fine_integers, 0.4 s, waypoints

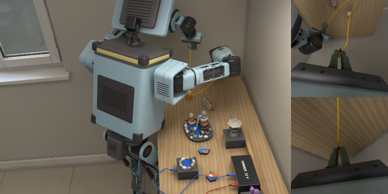R 598 -217 95, 26 0 -97, 3 100 0, 11. L 459 -111 356, 42 9 -90, -23 97 0, 11. Base. Camera -1128 -1061 1398, 60 52 -60, 59 -80 -10
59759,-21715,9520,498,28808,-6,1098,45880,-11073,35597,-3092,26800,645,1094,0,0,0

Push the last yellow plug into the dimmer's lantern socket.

58318,-21978,16222,-448,28702,187,0,44441,-6826,37978,-5285,26196,1267,40,-8,-2,-3
